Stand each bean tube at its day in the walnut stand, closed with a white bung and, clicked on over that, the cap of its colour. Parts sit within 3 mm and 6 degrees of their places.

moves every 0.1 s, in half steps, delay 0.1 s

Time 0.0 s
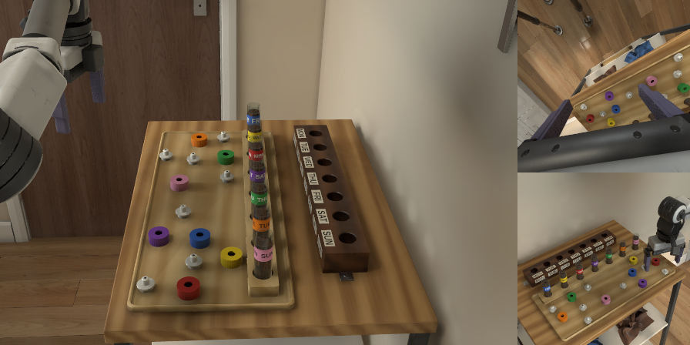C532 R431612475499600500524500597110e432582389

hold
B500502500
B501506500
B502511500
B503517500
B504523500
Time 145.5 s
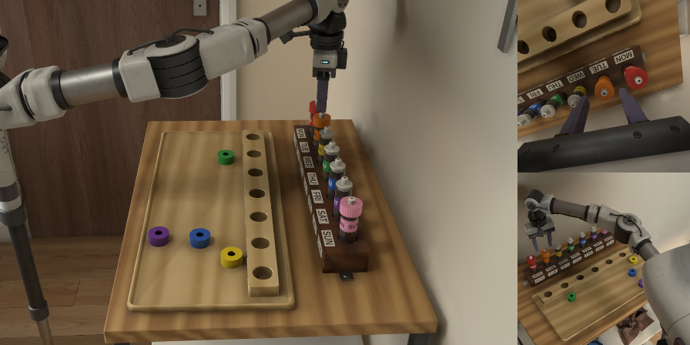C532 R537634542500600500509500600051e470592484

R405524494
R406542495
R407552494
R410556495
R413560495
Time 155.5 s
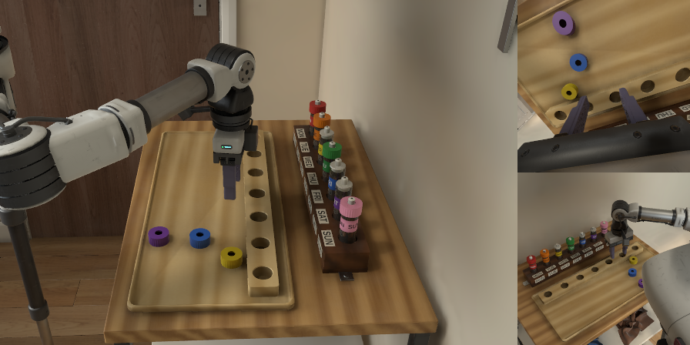C532 R492650474501600500509500600051e428600410

R446552462
R461542473
R480524487
hold
hold
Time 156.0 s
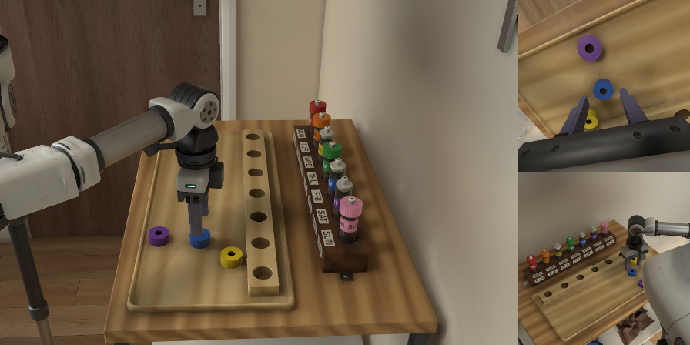C532 R479661466501600500510500600051e415607402

hold
hold
R500518500
R500534500
R500540500
R500536500500500500460
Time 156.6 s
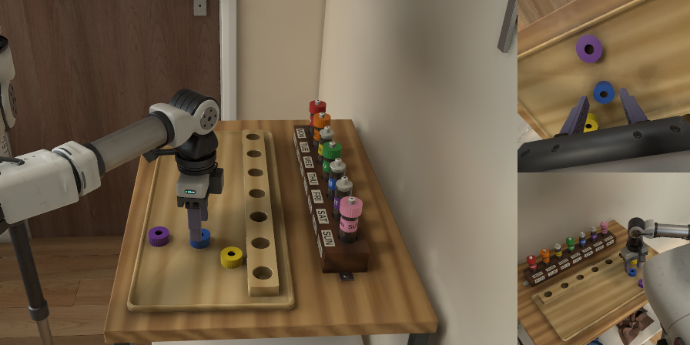C532 R479665466500600500510500600051e415608402

R500522500500500500460
R500510500500500500460
hold
R500500500500500500460
hold
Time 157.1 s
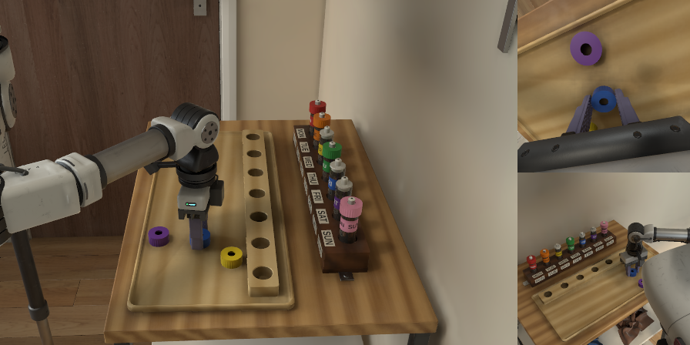C532 R479670466500600500510500600038e415611402

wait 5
R520484508
R540466517
R561452527
R573446531
R581444535
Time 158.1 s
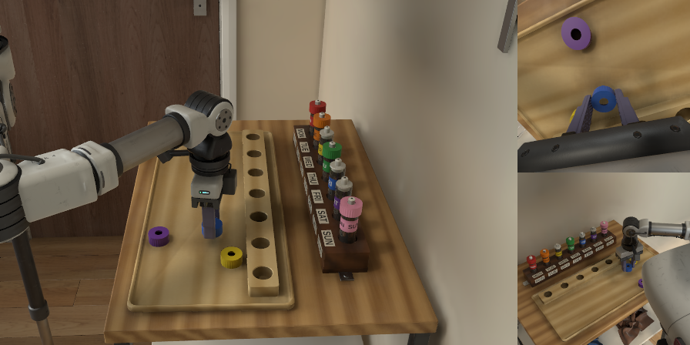C532 R486664469500600500510500600037e422608406

R582446537
R585446537
R585448537
R585450537
R586452536
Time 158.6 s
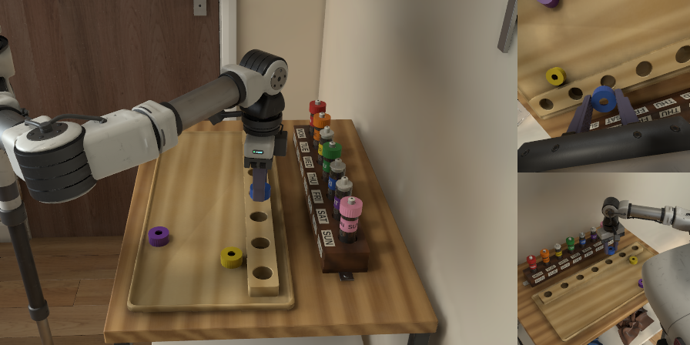C532 R508650478500600500510500600037e441600419

R588454538
R589458540
R590462538
R589470537
R572492529
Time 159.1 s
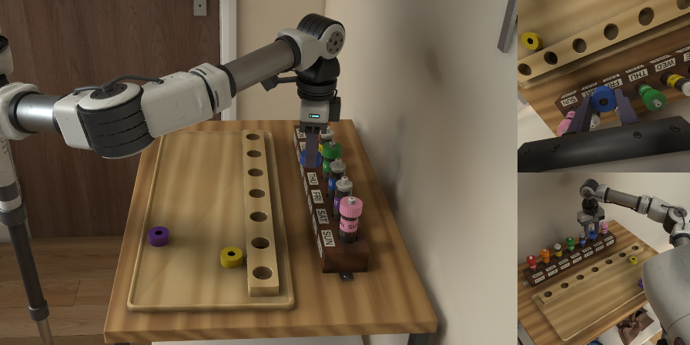C532 R531638488499600501509499600037e457595439

R549510520
R525514509
hold
hold
hold
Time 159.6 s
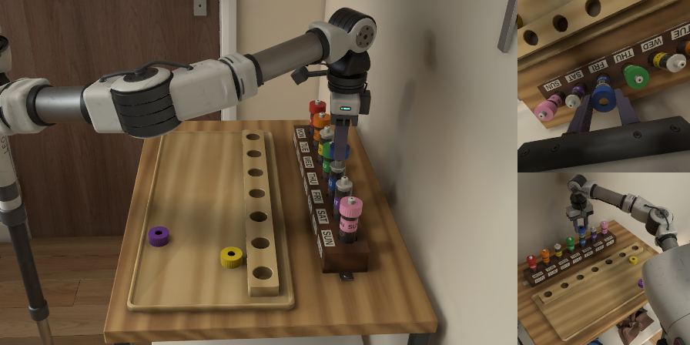C532 R543638493500600500509500600037e464595452

R499516498
R499532498
R501536497
R500532500
R500530500
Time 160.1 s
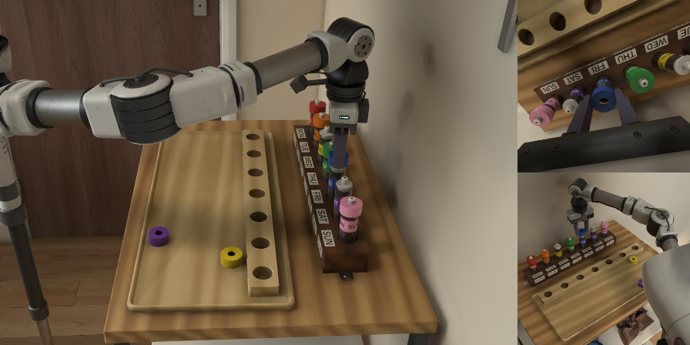C532 R543643493500600500509500600037e464597451

R500530500
R500528500
R500534500
R500536500
hold
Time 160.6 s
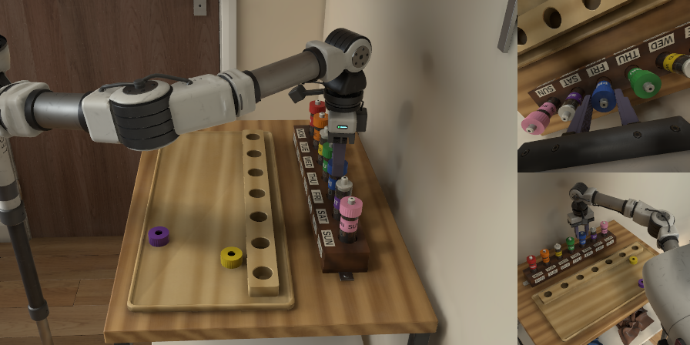C532 R543647493502600500510499600037e464600449

hold
hold
R500508500
R500492500
R500488500
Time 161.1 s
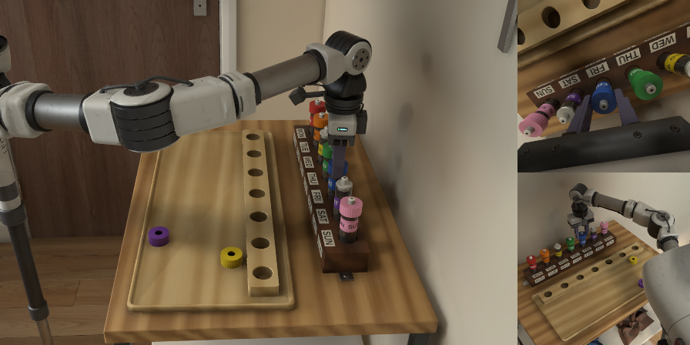C532 R543648493501600500510500600037e464600449

R498488501
hold
hold
R500506500
R500512500500500500514
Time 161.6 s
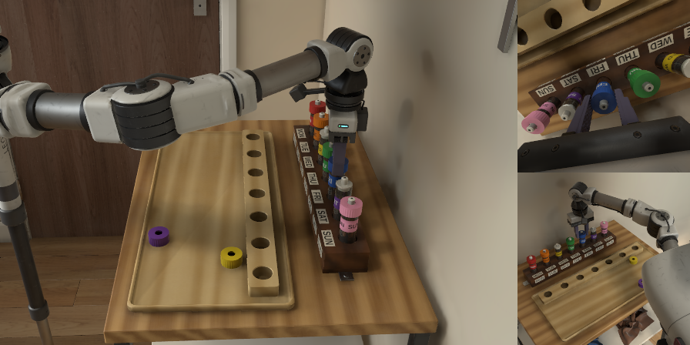C532 R543646493500600500509500600037e464599450

hold
R499504498
hold
hold
hold
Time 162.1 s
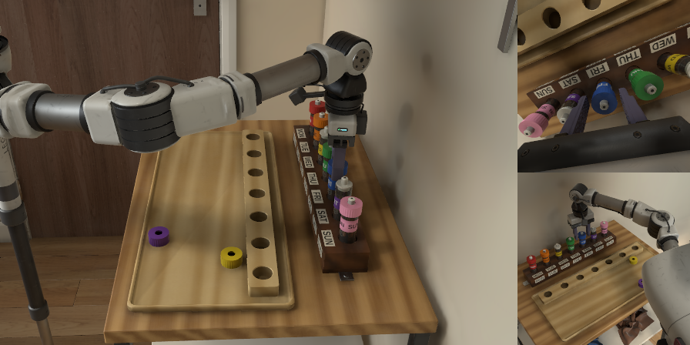C532 R542648493501600500510500600051e464600449

R500494500
R500470500
R498440501
R488414496
R469408489
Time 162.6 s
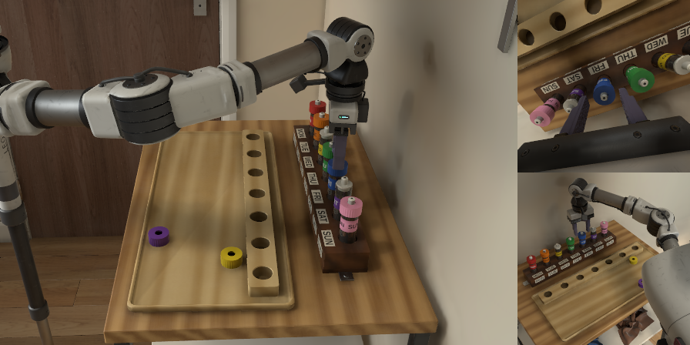C532 R542639493500600500509500600051e463597450

R437434477
R408470470
R395502464
R393520465
R393532465
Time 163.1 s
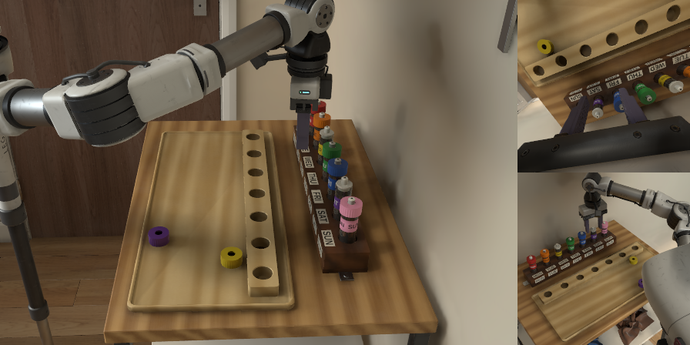C532 R522629486501600500509500600051e453589435

R396538466
R396544466
R397548468
R399552466
R401552467
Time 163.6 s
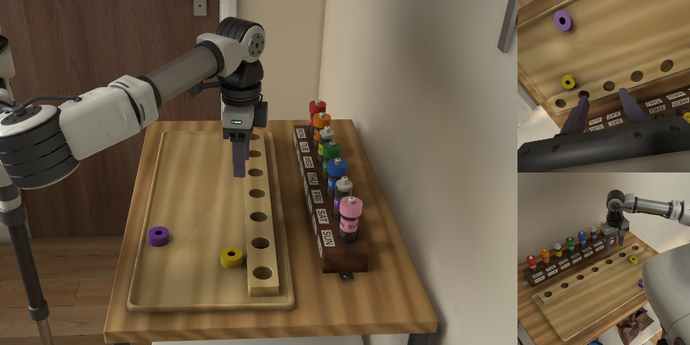C532 R495639478501600500509500600051e434594415

R402556469e422540448
R404558470
R404560470
R409558471
R427552477
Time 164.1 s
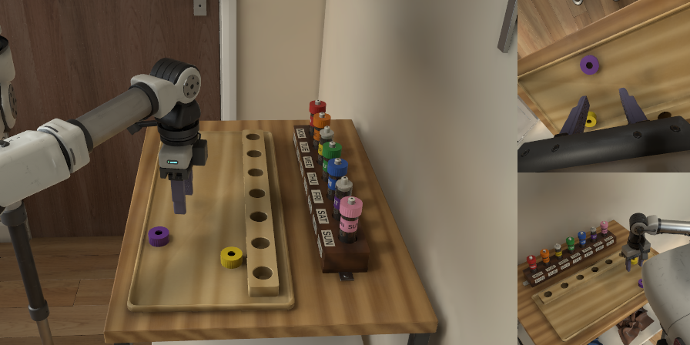C532 R470654469501600500509500600051e413603402

R447544482
R472526490
hold
hold
R501500502
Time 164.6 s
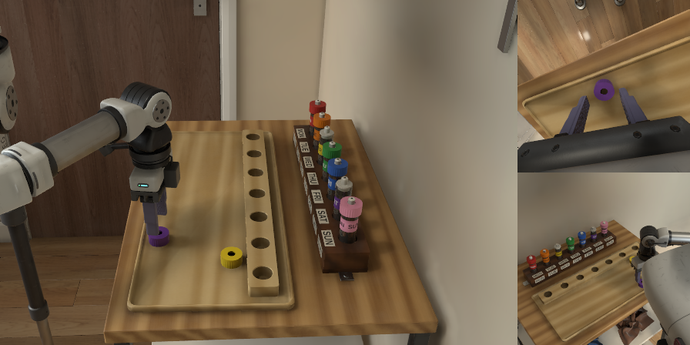C532 R460662466501600500510500600051e401609398

R500504500
R500518500
R500532500501500502500
R500538500
R500534500500500500460
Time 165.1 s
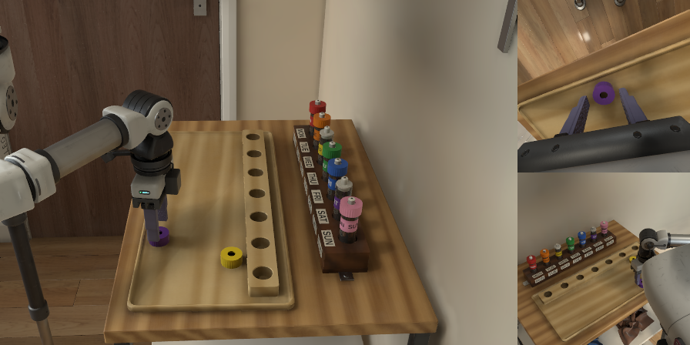C532 R460665466500600500510500600051e401610398

R498522501500500500460
R500510500500500500460
R500502500500500500460
R500502500500500500490
R500502500500500500490
R500502500500500500490
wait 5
R523486502
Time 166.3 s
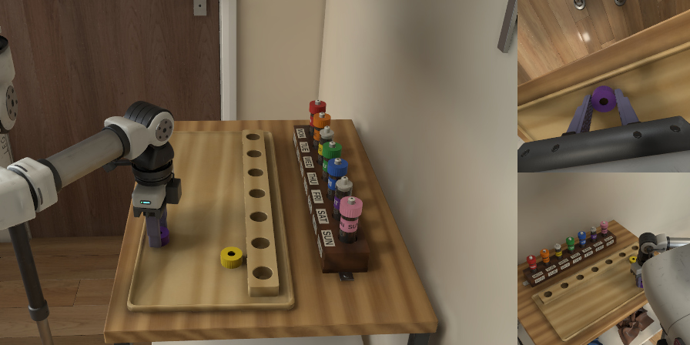C532 R460670466500600500510500600037e401613398

R548470507
R573456509
R586450510
R594450512499500498500
R597452512
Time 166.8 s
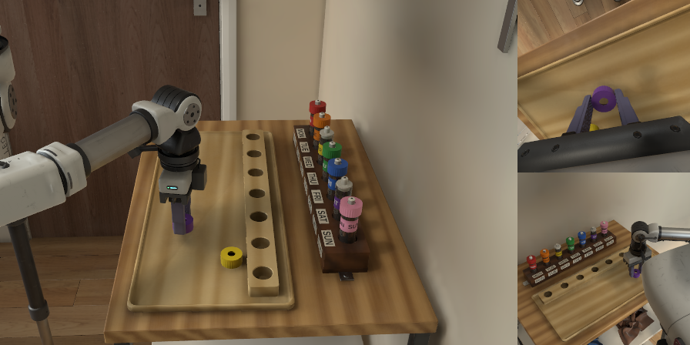C532 R474662468499600500510500600037e413608402

R597452512
R597454512
R597456512
R599456511
R599458511
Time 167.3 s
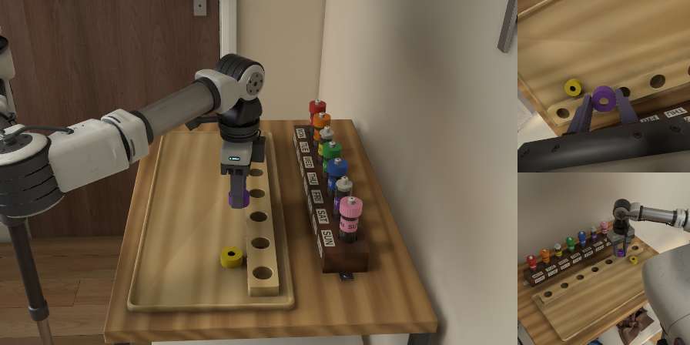C532 R497651471500600500509500600037e432601412

R600458513
R601462512
R601464512
R604470512
R601478512
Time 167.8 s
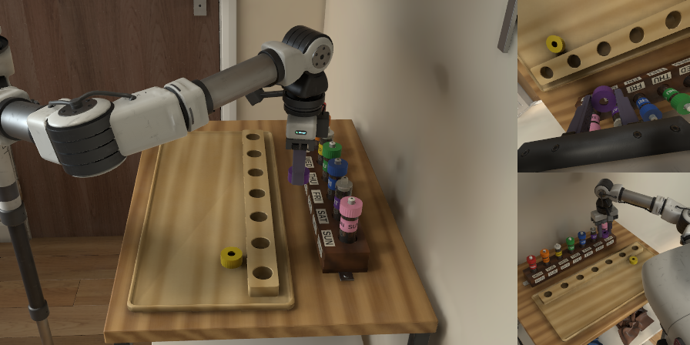C532 R525639474499600501509499600037e449596428

R582496511
R557512506
R529512500
R511506498
hold
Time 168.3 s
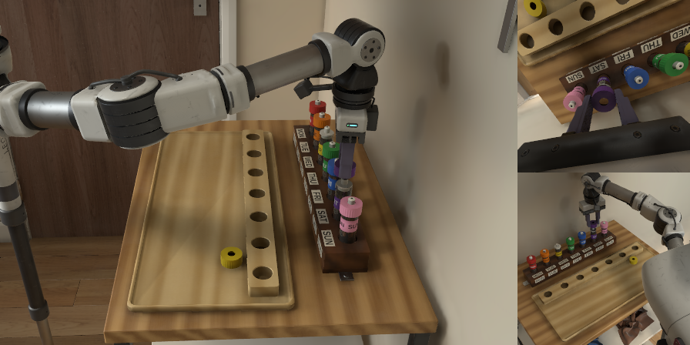C532 R543637477500600501509499600037e461596445

hold
hold
hold
R500516500
R500532500
R500538500
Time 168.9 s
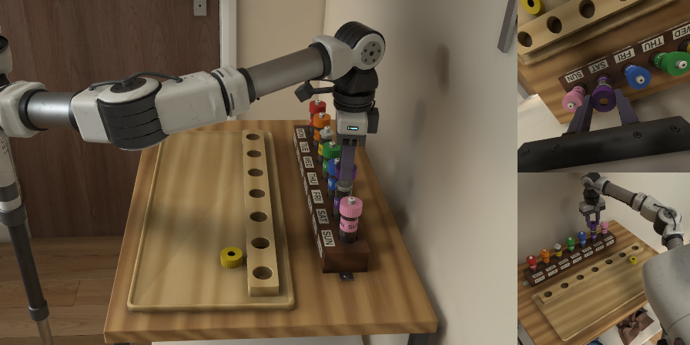C532 R544639476500600500509500600037e461596445

R499532498
R499528498
R500528500
R500530500
R500534500
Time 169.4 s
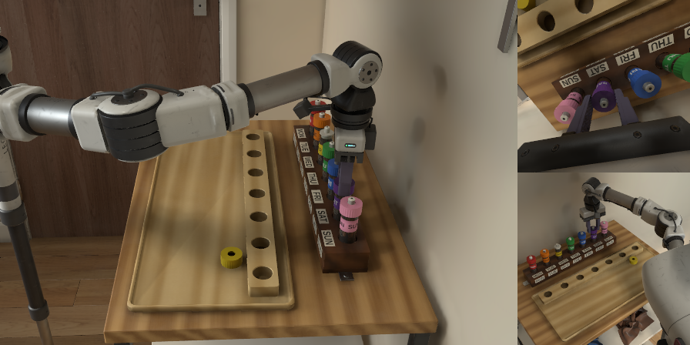C532 R544647476501600501509499600037e460600443

R500536500
hold
hold
R500512500
R500492500
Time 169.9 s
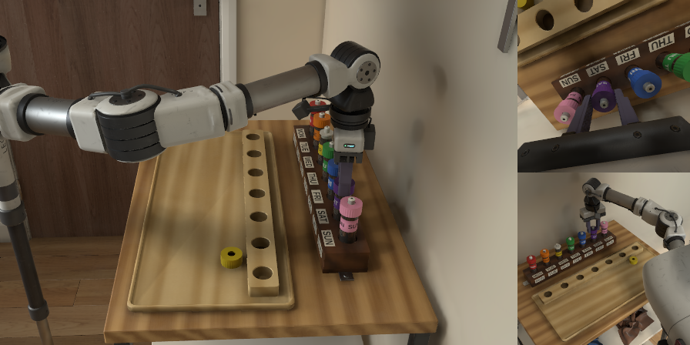C532 R544647476502600500510499600037e460600443

R498488501
hold
R497494499
hold
R500500500
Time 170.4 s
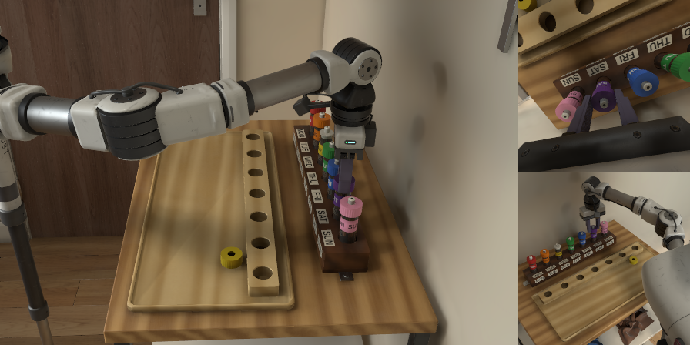C532 R544645476501600500509500600037e460599443

R500506500
R500512500500500500514
hold
hold
hold
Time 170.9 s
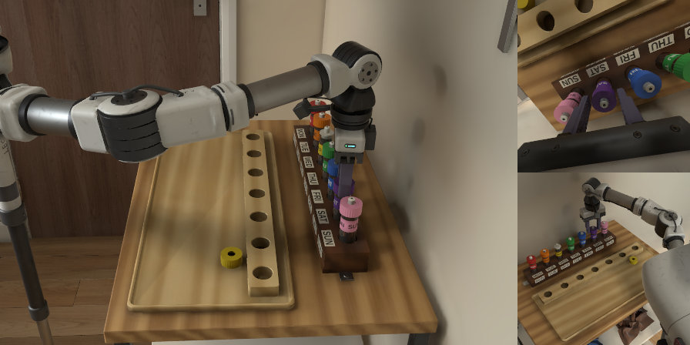C532 R544647476501600501509499600051e460600443

R500496500
R500470500
R496442498
R473434489
R447446475
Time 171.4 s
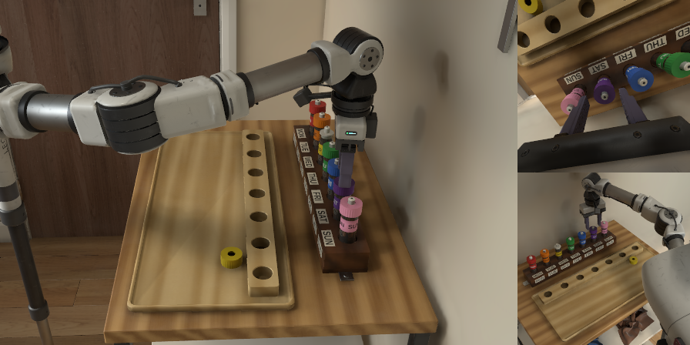C532 R543639476501600501509499600051e460597444

R424484462
R410520454
R404548453e429528408
R405554455e428536416
R408558455
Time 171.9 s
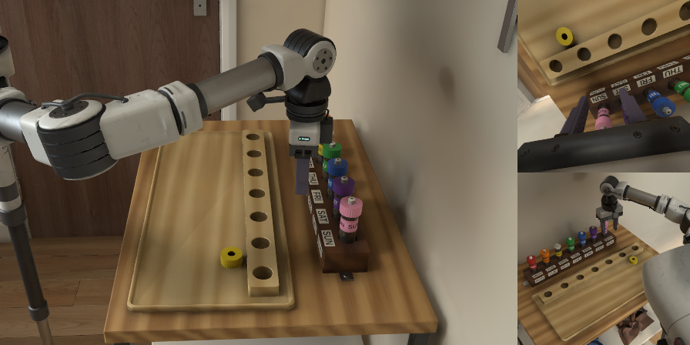C532 R522640466501600500509500600051e445596424

R408562455
R411566456
R416566460
R433560468
R452548479
